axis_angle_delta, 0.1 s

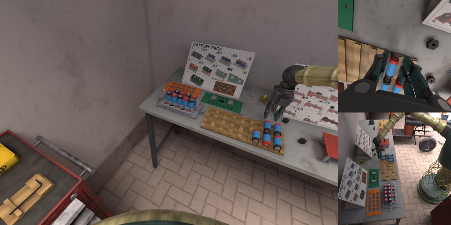R 843 -387 78, -6 1 -100, -23 -97 1, 36. Base. Camera 131 17 667, 71 16 -69, 21 -98 0

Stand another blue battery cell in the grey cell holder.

position: 0.0 -0.1 -0.6
base: 0.0 0.0 0.0
